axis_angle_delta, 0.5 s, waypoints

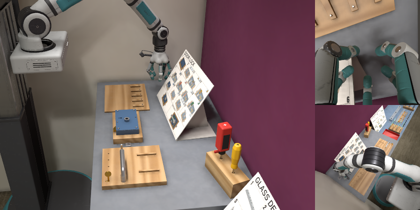R 629 205 918, 0 0 -100, 96 29 -1, 57, tips 0 -37 147, 35 -11 147, 21 29 147, -22 30 147, -35 -11 146. Base. Camera 360 -1421 1713, 14 85 -51, 99 -15 2

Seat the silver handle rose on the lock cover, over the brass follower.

position: 6.2 7.1 -5.1; rotation: 0.66 -0.75 0.03 0.5; gripper: 5.7; thumb: 0.0 0.0 0.0; index: 0.0 0.0 0.0; middle: 0.0 0.0 0.0; ring: 0.0 0.0 0.0; little: 0.0 0.0 0.0
base: 0.0 0.0 0.0
